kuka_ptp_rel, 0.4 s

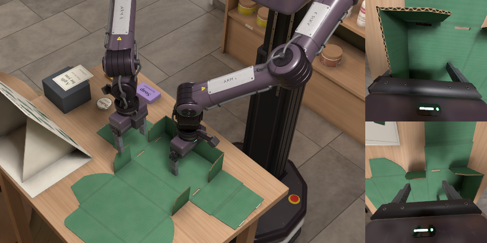R joints 71 17 -101 57 -64 -3 40, 546 -109 103, -1 8 -100, -100 0 1, 84. L joints 60 6 -106 58 -59 -14 52, 439 20 17, -3 -1 -100, 100 -1 -3, 109. Torso joints 921. Base. Camera 1365 726 1385, -55 -43 -72, -64 76 3

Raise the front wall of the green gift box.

R: PTP_REL {A1 -4.96, A2 -13.32, A3 -5.14, A4 -26.47, A5 3.60, A6 5.99, A7 -8.95}
L: PTP_REL {A1 0.00, A2 0.07, A3 0.01, A4 0.21, A5 0.00, A6 -0.13, A7 0.12}
L: GRIP(109.5)
